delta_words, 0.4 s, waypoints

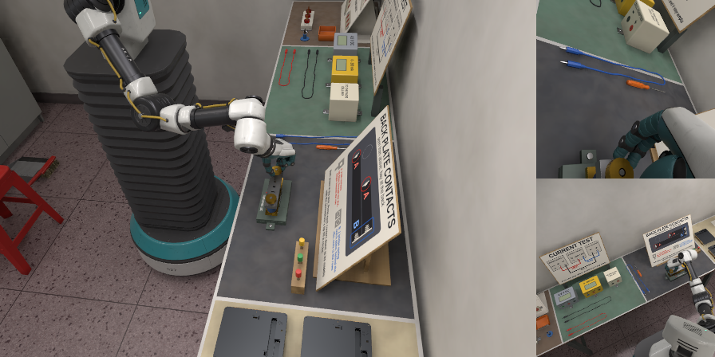R -17 788 817, -1 100 -1, 67 1 75, 22, tips 14 29 124, 24 66 125, 6 66 124, -10 40 64, -21 39 58. Base. Camera 877, -4 71 70, 100 5 0

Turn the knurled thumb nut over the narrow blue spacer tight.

R away 2 cw 46 close 15t502512496i498491498m499493498r500500496l501500497 B500500500
